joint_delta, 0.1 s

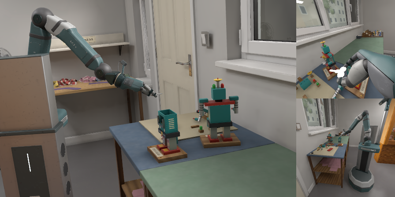R joints 102 8 132 -21 63, -17 -538 243, 41 -66 -63, -84 -54 2, 23, tips 15 20 124, 15 72 125, 6 45 63. Torso joints 555. Base. Camera -1491 -605 557, 97 5 -22, 4 -100 -8

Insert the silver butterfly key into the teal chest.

R500500500500500485t501511498i502488498m500500500 B500500436
